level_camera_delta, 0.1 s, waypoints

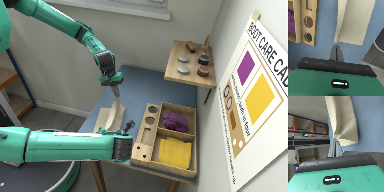R -132 618 422, -45 64 62, 76 64 -12, 2. L -103 613 690, 28 95 -14, -95 30 12, 2. Base. Camera 731, 5 66 75, 100 -7 0

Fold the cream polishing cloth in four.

R491522501496491491498 L478523502499495486498 B500500500
